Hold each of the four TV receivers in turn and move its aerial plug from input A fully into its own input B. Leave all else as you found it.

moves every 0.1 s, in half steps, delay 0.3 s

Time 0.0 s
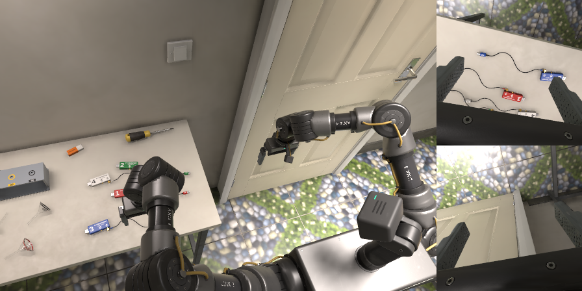C556 R583772415500600500405500469110e643680399 L474746342500600500405500469110e492669281

hold
L498500501
L493500507502504503500
L484502516509508509500e502498496
L472504527515512514500e505496494
L461502538519518521500e509494491
L451498552525522524500e509494491
L445490564531524530500e509494489
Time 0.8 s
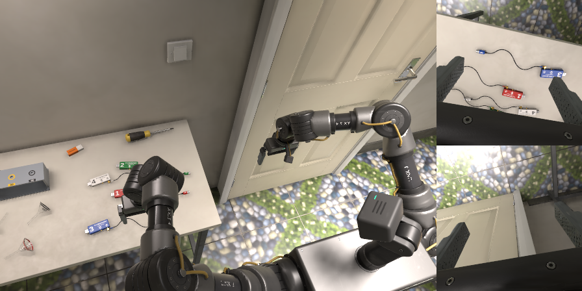C556 R583772415500600500405500469110e643680399 L473746344498600502404498472110e492669281

L439480573538526537500e510492483
L437466581544526542500e513492481
L438450583547524545500e515492480
L441430583551522547500e515492477
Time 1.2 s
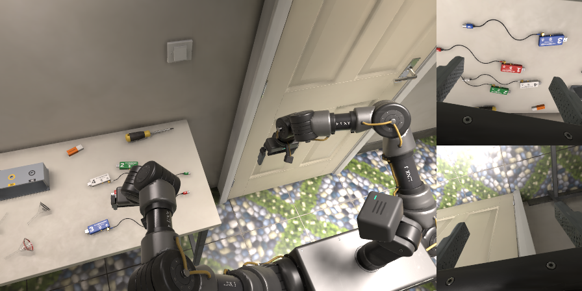C556 R583772415500600500405500469110e643680399 L463746353484597519402487484110e494667280

L444410576556518548500e516492474
L451392562559514549500e518492473
L456376546562508549500e518492473
L461360525563502548500e518492473
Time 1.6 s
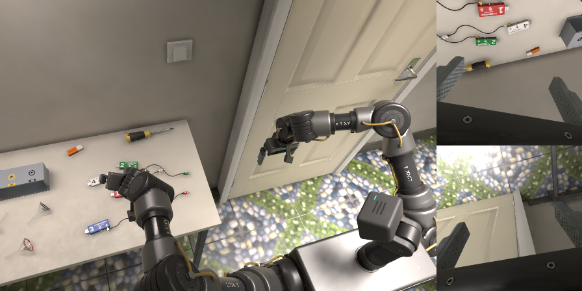C556 R583772415500600500405500469110e643680399 L451737370463577552408461493110e496666277

L467356501566494544500e515494472
L471354476565490540500e516496474
L476362456561486535500e514498475
L479368439556482531500e514498475
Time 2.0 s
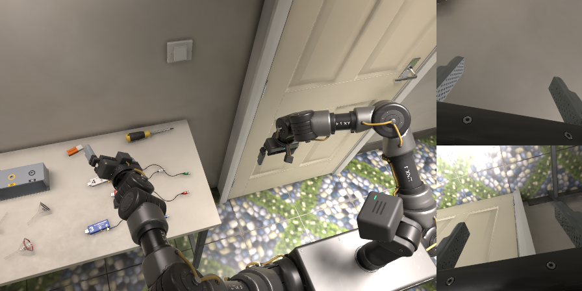C556 R583772415500600500405500469110e643680399 L442714380448536578424439477110e500664273

L482384427553480526500e512498479
L487402423547482521500e510498483
L487420423542482514500e508500484
L490436431535484512500e505500487
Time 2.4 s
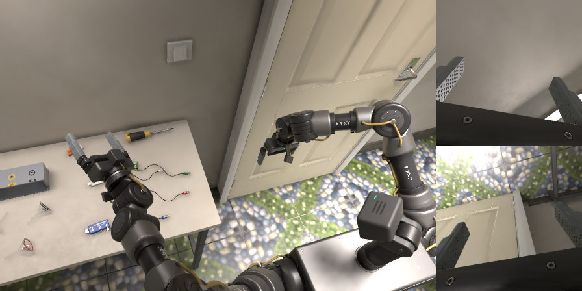C556 R583772415500600500405500469110e643680399 L436686373438488578443439445110e504662268

L494452443527486508500e503502490
L497470461518490504500e503502493
L498484480510496503500e500502497
L500494493504498502500
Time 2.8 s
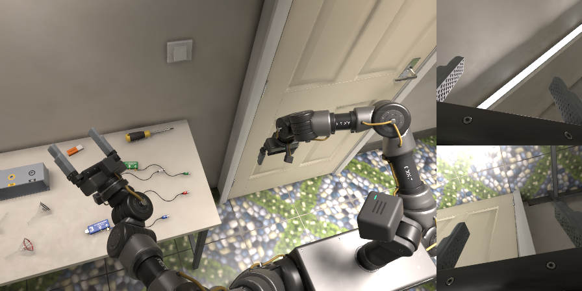C556 R583772415500600500405500469110e643680399 L433668356432459560458454422110e506662264

hold
hold
hold
E506500
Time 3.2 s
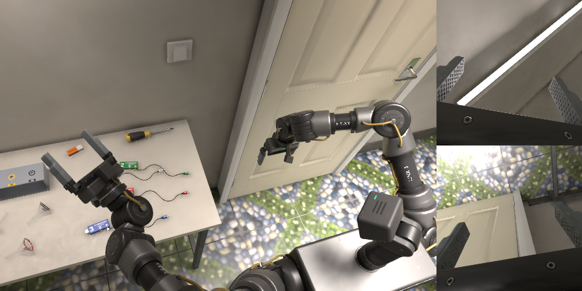C556 R583772415500600500405500469110e643680399 L433666352431454556461459418110e507662264

L500500500 E527500
E559500
E588500
E602500
E594500
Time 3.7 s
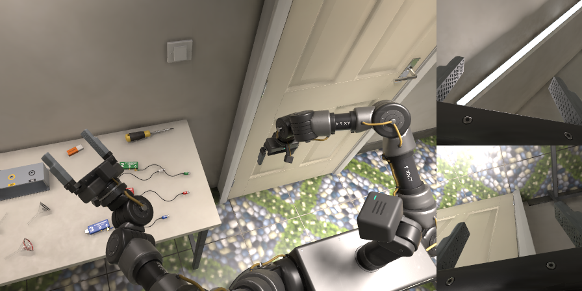C556 R583772415500600500405500469110e643680399 L433666353430454555462459417110e506662264

E565500
hold
hold
hold
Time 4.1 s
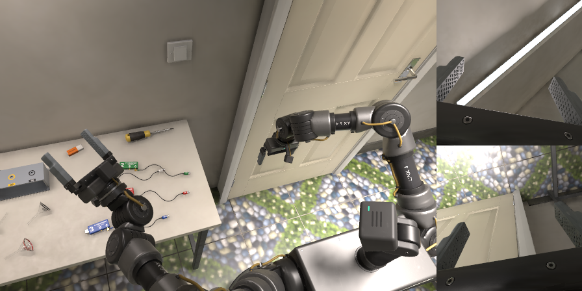C556 R583772415500600500405500469110e643680399 L433666353430454555462459418110e506662264

hold
hold
hold
R499500494500518504460 L497514488500502500460e479526474
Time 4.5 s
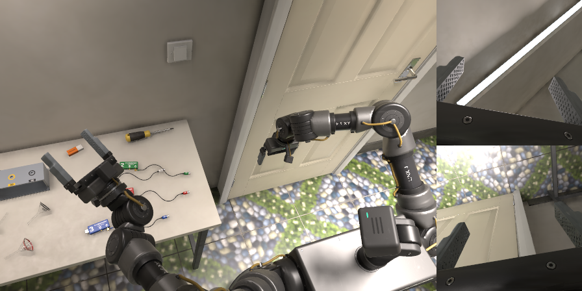C556 R583772415500600500405500469110e643680399 L433666353430454555462459418110e506662264

R499502486501540506460 L492530479502504498460e457556448
R496502478501564510460 L487554467506506495460e435592430
R491502473501576514460 L483568468508506495460e430602441
R491504473500584516460 L482578478510502495460
R491504475498588516460 L483578488510498495473
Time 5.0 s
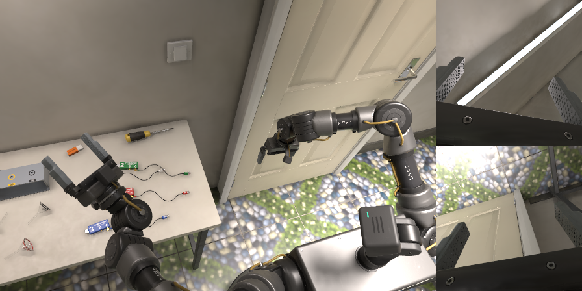C556 R583772414498600500402498481106e644681401 L433668351431455556460459418102e503667259

R491504475494586519460 L480576498511496493500
R489504473492586519466 L474576503515492490500
R487504473490586521500 L465572510519488488500
R487504475488586521500 L460568518519486486500
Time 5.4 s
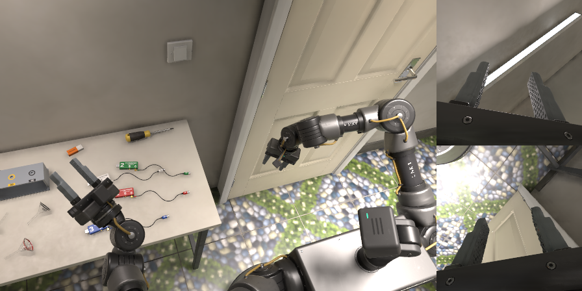C556 R581773408488599505411487544041e650685406 L429685346430454554457466416046e485691251

R487504475486584521500 L454558525519482486500
R487504475484584522500e501514508 L454546527519480484500
R485504475482584522500 L456536524517482484500
R483504476478582524500 L460526522515484484500
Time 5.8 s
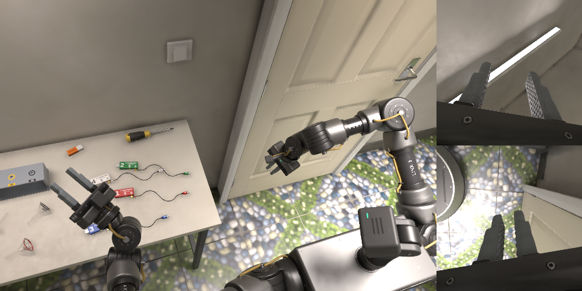C556 R578773402477597509454481587015e653689410 L421699348422455543462480410046e471716260

R483504476476580524500 L462520520515484484500
R484504478475580527500 L462518520515484484500e490608579
R482504478473580527500 L460518520514484482500
R481504476471578527500 L458520520514482479500
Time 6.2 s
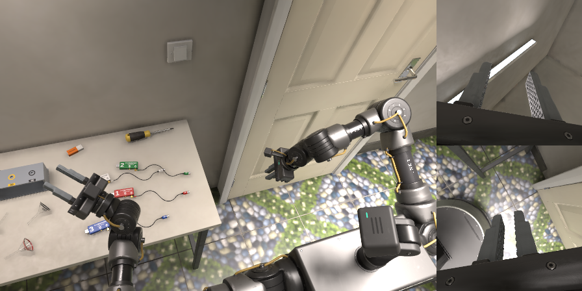C556 R576774398469594512504489599015e652692412 L413706352414459529471493405046e466734269

R480504478469578527500 L460518520514482477500
R480504480467576527500e486516501 L466520521512482477500
R478504478463576530500e486516501 L470520517512482475500
R478504478461572530500 L475522515512484475500
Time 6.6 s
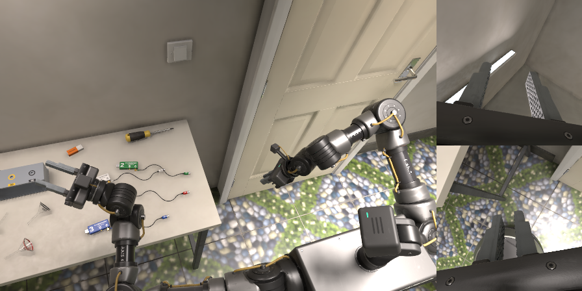C556 R571775393458589515561516578015e650697414 L404710357405471513484507402046e466757293

R478504478459572530500 L479524512511484473500e518502599
R476502480457572530500 L485526512509486473500e524504600
R474504481455568531500 L491520509508488477500e534516601
R474504481453568531500 L494522505506490481500e542524598
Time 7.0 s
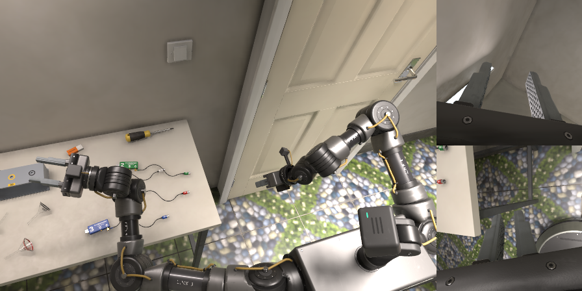C556 R567776389448584517584546530015e647701414 L398715361401488500498516401046e469760313

R474504481451566531500 L498526502506490481500e548522596
R472502481449564531500 L500526500506490481500e549512592
R472504483447560531500 L504530500506490479500e554502593
R472504483445560532500 L506534499506490477500e558492593
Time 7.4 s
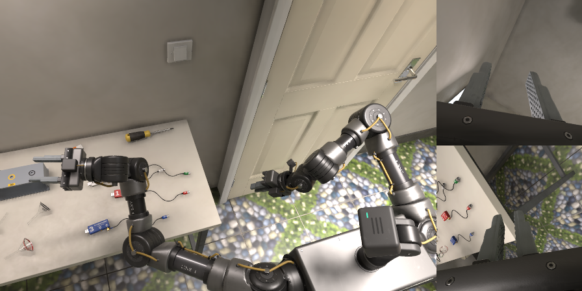C556 R562777385441578518576562480015e644705414 L396719362400502493507520402046e474763328

R470504483443558532500 L510538499506492475500e559482589
R468504483441558532500 L514542497505490473500e561472584
R468504483439554532500 L520550494505490471500e560466578
R468504485439552532500 L525554493505490471500e559464570
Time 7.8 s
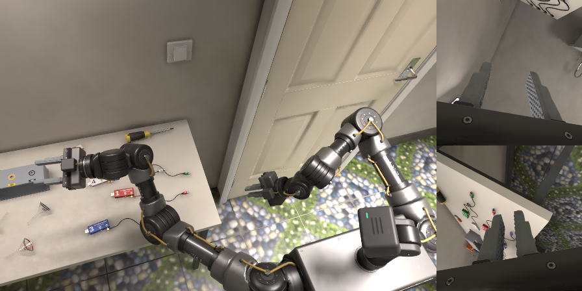C556 R557777382432571519542559431015e641712415 L396725363402517488516522404046e485764346

R468504485437550532500 L529560493505492469500e557460563
R466504485435548531500 L533562491503492468500e552456553
R466504485431546531500 L539568490503492468500e549456547
R464504485431544531500 L543570490503492468500e546460540
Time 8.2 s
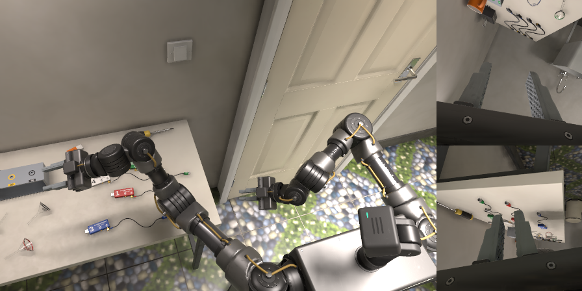C556 R549778378423562519494522403015e637724415 L400737362409538483526521406046e500756365

R465504487431542531500 L547574489503494468500e542462534
R465504487429540529500 L551574489503496468500e537464528
R465504487427538529500e513630489 L555580486503496466500e531470525
R462504486427534529500e517678466 L557580486503496466500e530470521
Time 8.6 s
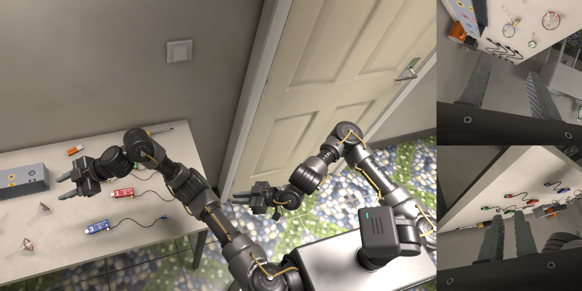C556 R543779375417554517466477409015e636735416 L407749361419556481534517407046e507750372

R463504488425532530500e520710436 L559580486501496468500e532468519
R463504490424530528500e517698412 L559578488501498470500e532466519
R463504490422530528500e514672396 L557574488501498472500e528468515
R463502490426528527500e508590435 L551564489501498474500e519470510
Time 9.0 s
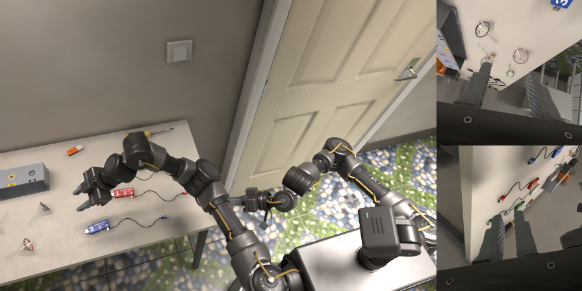C556 R534780373411543515456426449015e638771410 L419767358437575480539509409046e516742378

R469502493438522522500e505576433 L541552490500500480500e515474507
R478498496457514516500 L532540495500500484500e509480505
R488500497477506510500 L518522496e504488502
Le502490500
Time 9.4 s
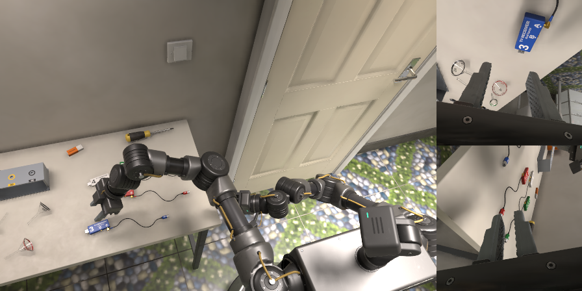C556 R527781371407535513464407498015e639792396 L429780356450584480541503409046e520738380

L502500500
hold
hold
hold
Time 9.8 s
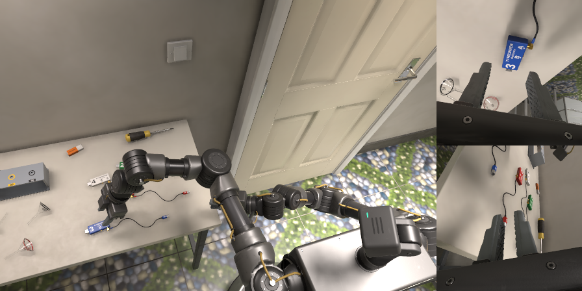C556 R524782371406531512472406519015e640800389 L433785355456588480541500409046e521734380

hold
R502500498
hold
hold
R500498500
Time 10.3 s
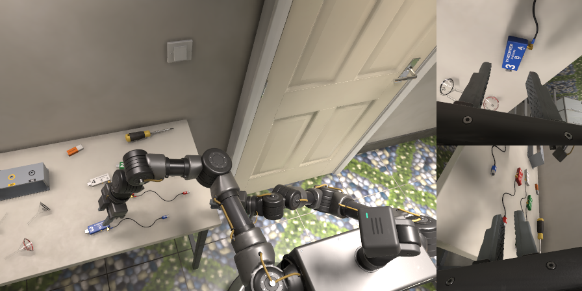C556 R524781370405530512472406519015e639800389 L433785355456588480541500409046e522734380

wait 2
Le502488500
Le506470501
L500498500e510448501
Le512438499
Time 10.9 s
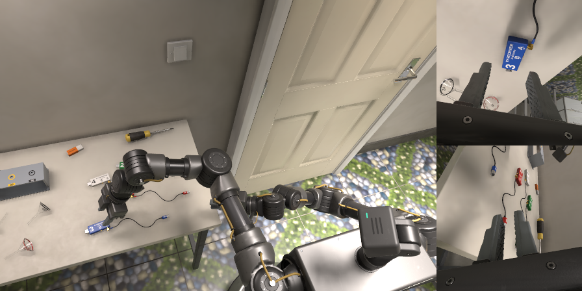C556 R524781370405530512472406519015e640799389 L433785355456588480541500409046e522734380

Le512438497
Le505444493
hold
hold
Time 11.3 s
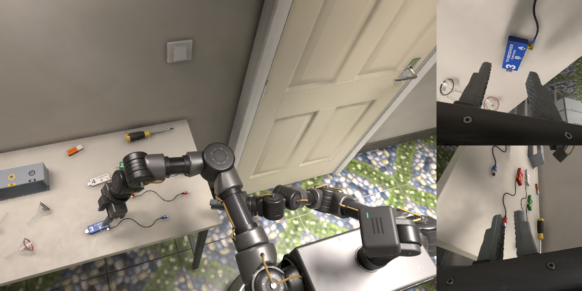C556 R524781370405530512472406519015e640799389 L433785355456588480541500409046e523726380

hold
L482522486500498500500
L463542474498496502500
L450558467498496502500
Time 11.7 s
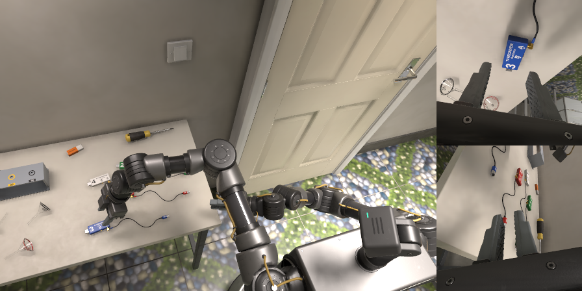C556 R524781370405530512472406519015e640799389 L433785355456588480541500409046e524719380

L453556473498496502500e458532484
L468542479e469524487
L483526490
L493512495
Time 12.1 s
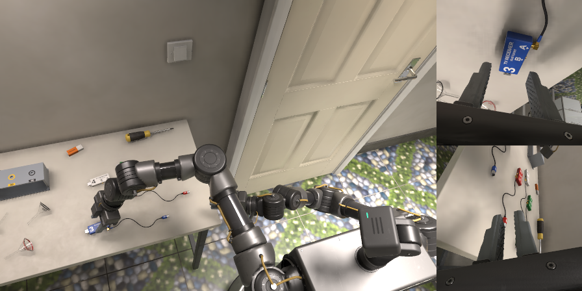C556 R524781370405530512472406519015e640799389 L425795350456587478544499410046e515726377

hold
hold
L500498500500500502460
L500498500500500502460
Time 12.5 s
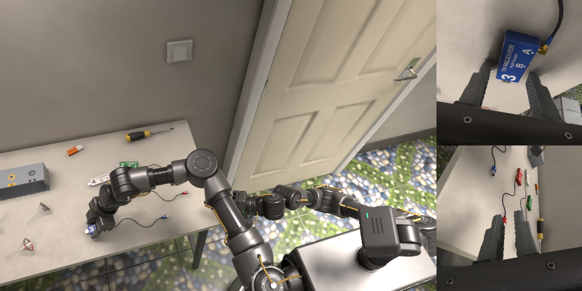C556 R524781370405530512472406519015e640799389 L422799348456587478544499410046e513728376

L500500500500500500460
L500500500500500500470
hold
hold
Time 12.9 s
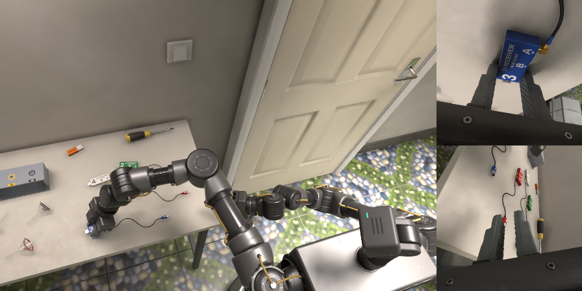C556 R524781370405530512472406519015e640799389 L422799348455587478544500410029e513728376

R498502500498502500500 L506480501498496498500
R494504503498504500500 L514460503496492498500
R494504503498504500500 L533448505492480497500
R496504502500504500500 L555452505487470495500
R496504502498504500500 L575458509483464496500
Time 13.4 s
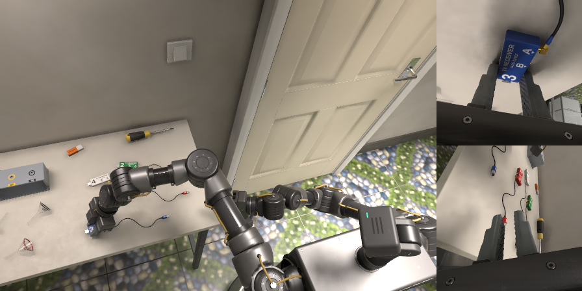C556 R524781370405530512472406519015e640800389 L422798348456587477545499411029e513728376

R494504503498506500500 L592468513483464494500
R494504505 L606476516483464494500
R494504503500504500500 L614484517483464494500e566476519
R494504503498504500500 L621490520485466493500
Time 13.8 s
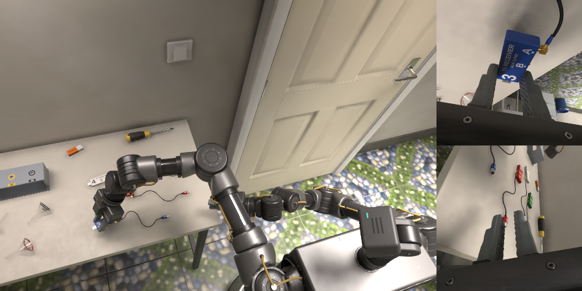C556 R523782371406530515473406521015e639800388 L432788349463585464560492420029e520722379

R494504503498506500500 L621494522485468495500
R494504503498506500500 L621498520485470495500
R492504503 L623502522487472495500
R494504503498504500500 L621502522489472493500
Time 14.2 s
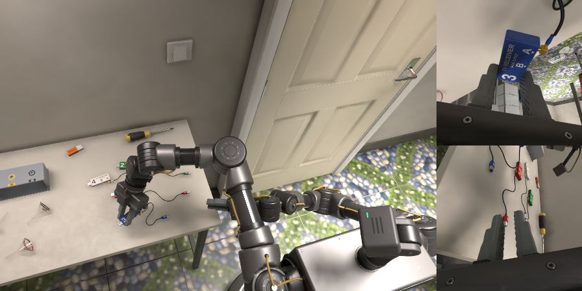C556 R522783372406531517474406523015e638800388 L454785353477582447576482438029e534717383

R494504503498506500500 L623504522489472493500
R494504503 L621504522487474495500
R494504505500504500500 L617506522487476495500e536468494
R496504504500504500500 L594506519491480495500
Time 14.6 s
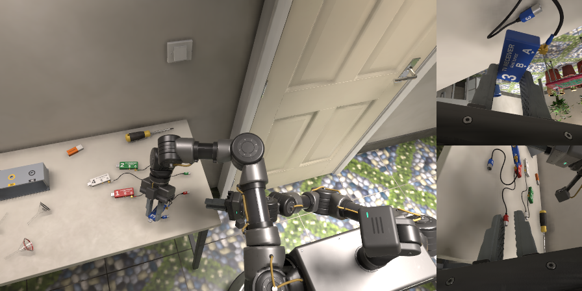C556 R520784372407531520474407525015e637799387 L478785357490577437586475456029e547715385

R496502502 L570504513494484497500
L537502506
L514500503500496498500
L502500500
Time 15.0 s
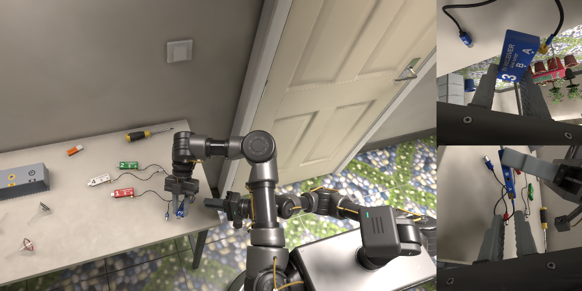C556 R519785373408531523475407527015e636799387 L502785362504572431592470474029e555708384

hold
hold
R488504503498500500500
R475506507
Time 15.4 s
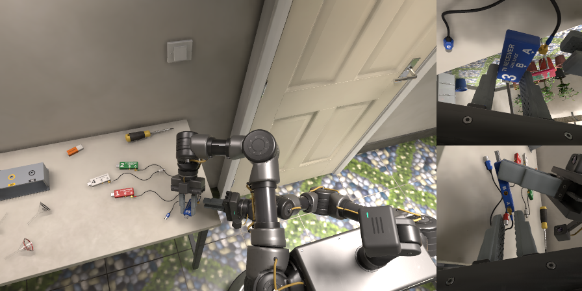C556 R519785373408531523475407527015e636799387 L505786362506571430592469476029e554708383

R471508507
R478506504 L500500500
R490504503e492494503
Re496494504
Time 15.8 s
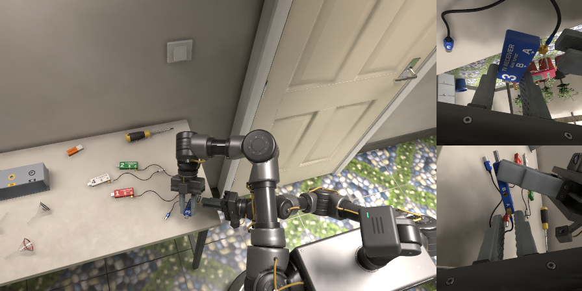C556 R516786374408531523475407527015e635798386 L505786362506571430592469476029e554708383

R500498500
R500498498498500500486
hold
hold
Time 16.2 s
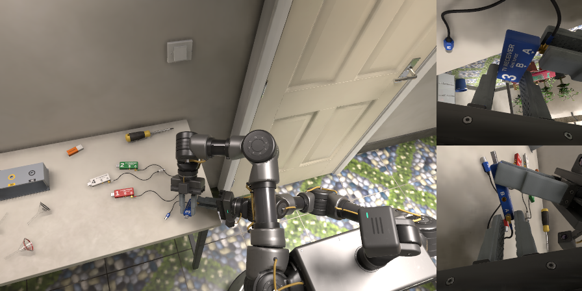C556 R513787375408531523475407527015e633797386 L505786362506571430592469476029e554708383

hold
hold
hold
hold
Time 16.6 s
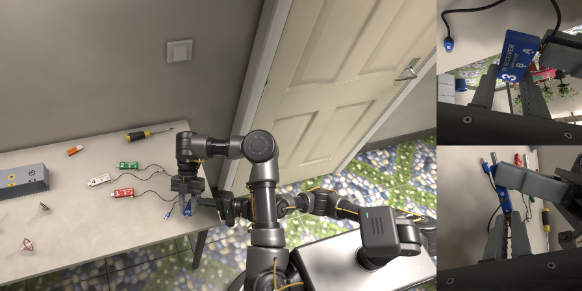C556 R513787374408531523475407528006e633797386 L505786362506571430592469476029e554708383

hold
R506498499
R512496499
R516494496
R518494496
R512496495
R505496491
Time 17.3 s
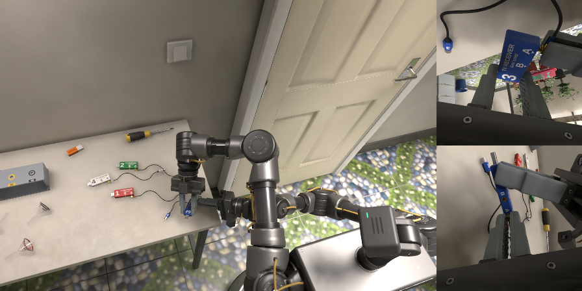C556 R515786374408531523475407528005e633798386 L505786362507571430592468476029e554708383

R496496480502502500500
R489496473
R486496477
R485498487e486492497
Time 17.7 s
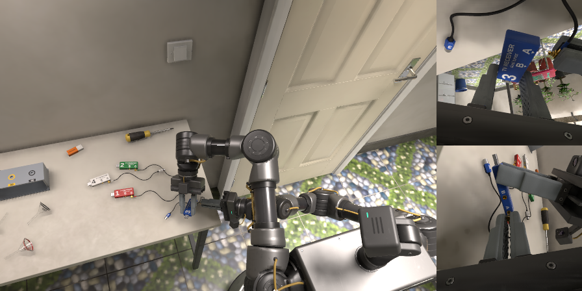C556 R516785372408531523476407528005e634798385 L505786362506571430592469476029e554708383

R491500495e492494501
Re498498502
hold
R500500500
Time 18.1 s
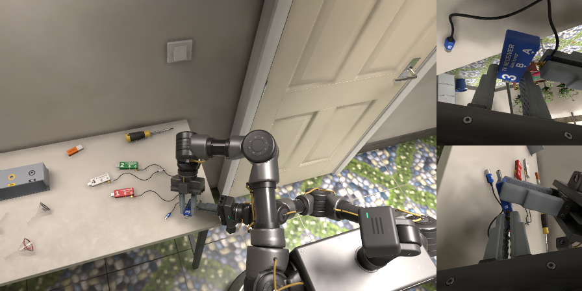C556 R514785369408531524476407528005e630797385 L505786362506571430592469476029e554708383

hold
R498500500
R496500500
R492502503
R488504503
R490504503
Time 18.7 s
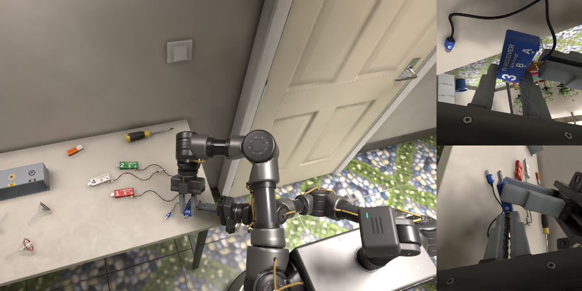C556 R513785369408531524476407528005e630796385 L505786362506571430592469476029e554708383

hold
hold
R498500500500500500510
R498500500500500500509
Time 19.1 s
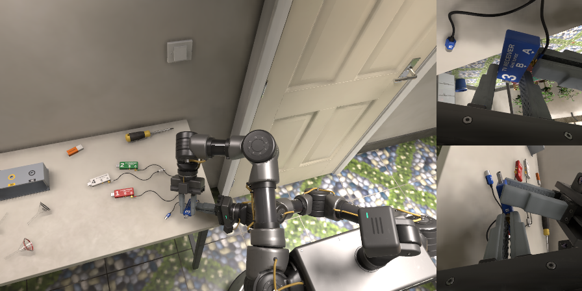C556 R512785369408531524476407527005e630796384 L505786362506571430592469476029e554708383

hold
hold
R500500500
hold
hold
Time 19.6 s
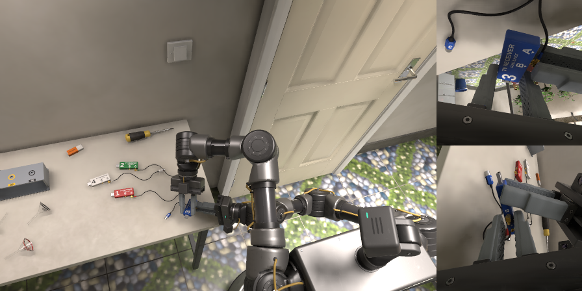C556 R511786369408531523476407527014e629796384 L505786362506571430592469476029e554708383

hold
hold
R500500502
hold
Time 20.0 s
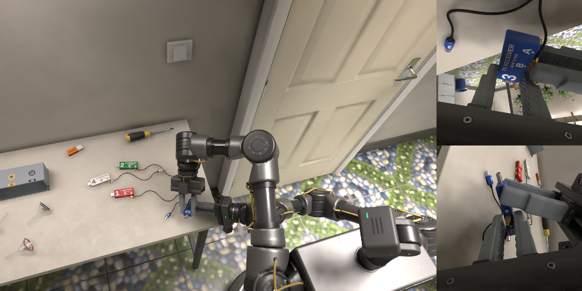C556 R511786369408531523476407527014e629796384 L505786362506571430592469476029e554708383

hold
hold
R508498497492502501500
R514496497484504504500
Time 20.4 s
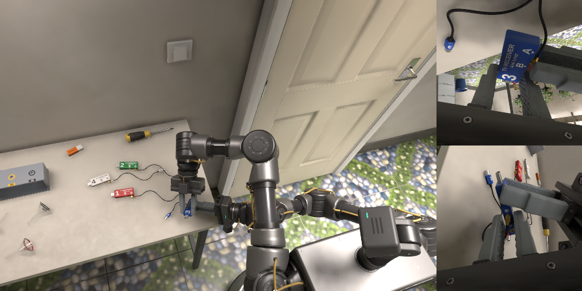C556 R511786370408531524476407527014e629796384 L505786362506571430592469476029e554708383

R516494494482506504500e510510495
R512494495482506504500e506502501
hold
hold
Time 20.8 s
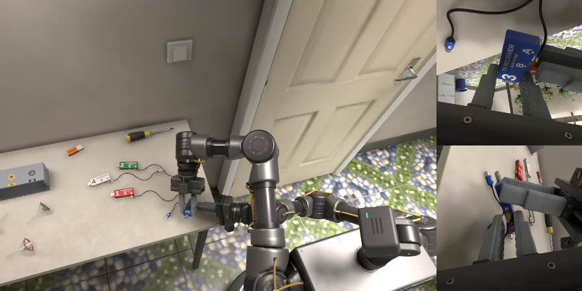C556 R513785369408531523478409536014e631799382 L505786362506571430592469476029e554708383

hold
R502500500500500502486
hold
hold
hold
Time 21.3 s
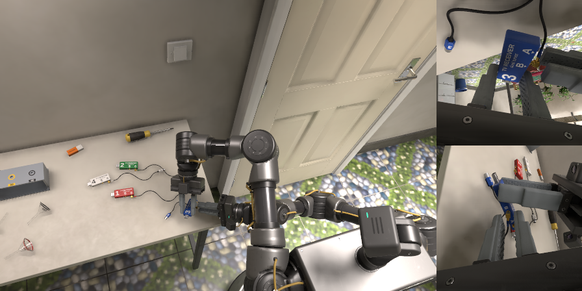C556 R514785369408532523479411540014e631798383 L505786362506571430592469476029e554708383

R498500500
R490502499e492492503
R482504500506498497500e487480511
R486502499541486490500e486452542
